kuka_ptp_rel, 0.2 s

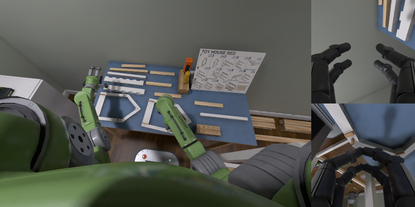R joints -35 -32 63 61 46 -142 116, 315 -82 73, -16 -31 -94, 89 -46 0, 0, tips 18 -5 144, 18 6 144, -18 6 145, -18 -5 145. L joints 39 -35 87 22 90 -31 -94, 580 458 189, 93 18 -31, -34 14 -93, 45, tips 18 30 147, 18 -31 147, -18 -31 147, -18 30 147. Torso joints 774. Base. Camera 94 9 840, 43 6 -90, 13 -99 0

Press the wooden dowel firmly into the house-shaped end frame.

R: PTP_REL {A1 -1.58, A2 -2.06, A3 -0.01, A4 1.04, A5 -0.08, A6 1.68, A7 1.11}
R: GRIP(1.6)
R: SET_thumb({thumb_x 0.0, thumb_y -6.8, thumb_z 3.2})
R: SET_index({index_x 0.0, index_y 11.0, index_z 4.8})
R: SET_middle({middle_x 0.0, middle_y 11.9, middle_z 5.6})
R: SET_ring({ring_x 0.0, ring_y -12.3, ring_z 5.5})
L: PTP_REL {A1 0.02, A2 -0.07, A3 0.03, A4 0.04, A5 0.02, A6 -0.03, A7 0.00}
L: GRIP(45.3)
